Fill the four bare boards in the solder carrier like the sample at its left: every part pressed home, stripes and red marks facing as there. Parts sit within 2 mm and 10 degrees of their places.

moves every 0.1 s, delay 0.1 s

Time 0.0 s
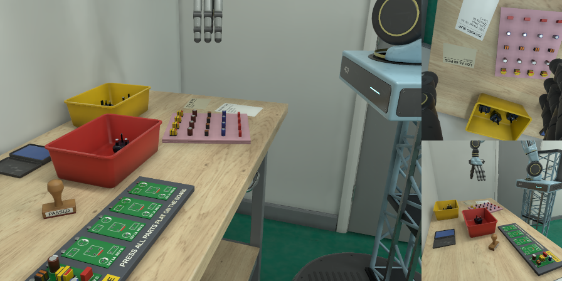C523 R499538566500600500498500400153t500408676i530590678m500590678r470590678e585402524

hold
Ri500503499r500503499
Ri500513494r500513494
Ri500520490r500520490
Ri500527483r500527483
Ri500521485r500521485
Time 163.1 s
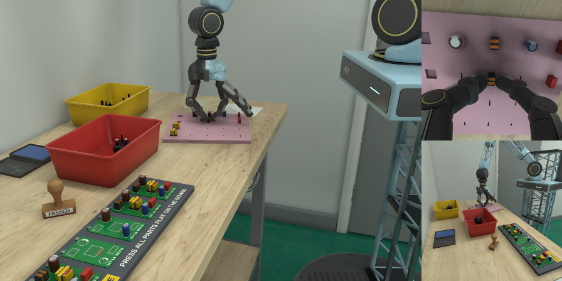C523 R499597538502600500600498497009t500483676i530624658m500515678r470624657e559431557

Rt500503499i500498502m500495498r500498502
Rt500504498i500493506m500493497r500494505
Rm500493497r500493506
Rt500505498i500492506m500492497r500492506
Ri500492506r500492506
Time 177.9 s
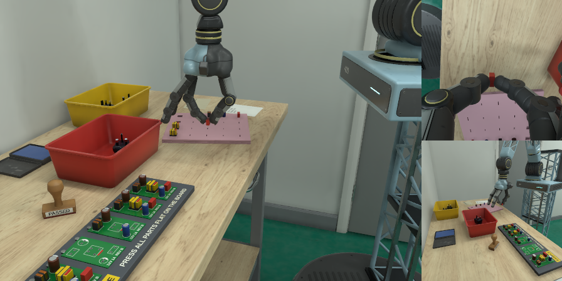C523 R497577476499600501401499516004t500485676i530600674m500513678r470599674e559409480

R479500449500503501500
R479500449500503500500
R479500449499503500500
R479500449499503501500
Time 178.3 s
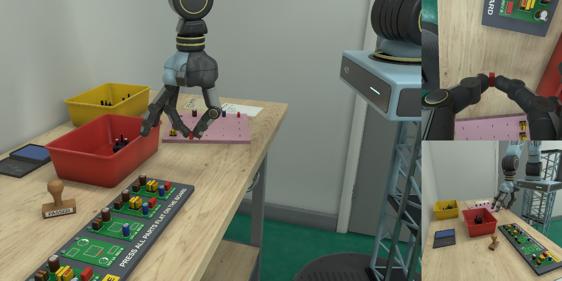C523 R488577453499600501402499521004t500485676i530600674m500513678r470599674e554413467

R479500449500503501500
R479501449500503500500
R479503449499503500500
R479507449499503501500
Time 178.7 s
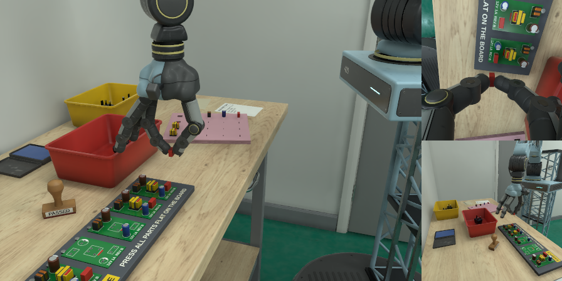C523 R479577430499600501403499526004t500485676i530600674m500513678r470599674e550419455

R480513450499503501500
R481517452
R484519461500502500500
R487518469500502501500
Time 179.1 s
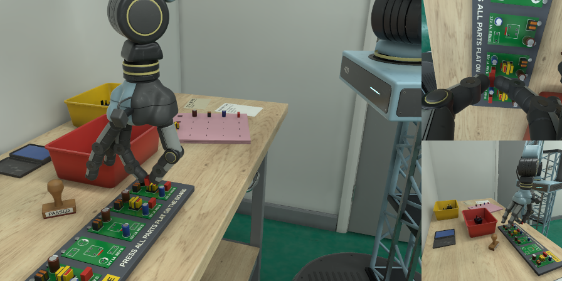C523 R470582408499600501404499529004t500485676i530600674m500513678r470599674e544429442

R491515479
R495510488499501501500
R498504496
hold
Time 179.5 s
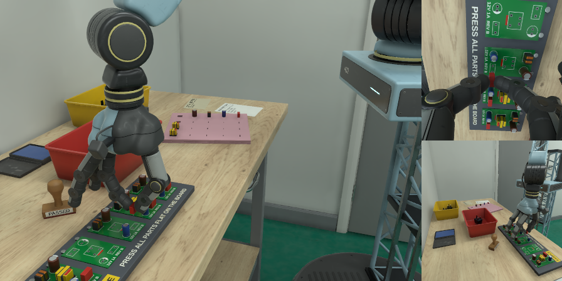C523 R466589398499600501405498532004t500485676i530600674m500513678r470599674e540437435

hold
R500500501
hold
hold
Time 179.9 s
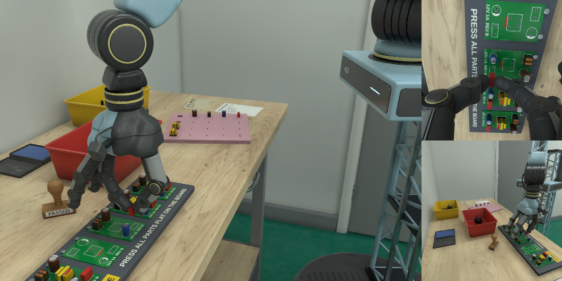C523 R466589398498600501405498532004t500485676i530600674m500513678r470599674e540437435

R500505501500500501500
R500511502
R500513501501500501500
R499511500
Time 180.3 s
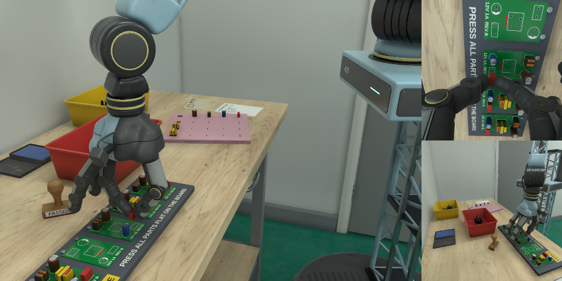C523 R466592398497600501405497532004t500485676i530600674m500513678r470599674e539439435

R500509500
R500507501
hold
R500501500
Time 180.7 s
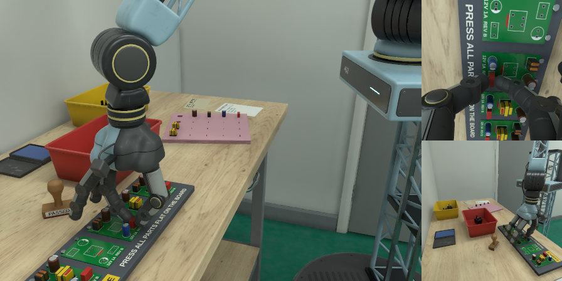C523 R466596399497600502405497532004t500485676i530600674m500513678r470599674e538441433

R500500500
hold
Rt500503499m500495499
Rt500501500m500498500
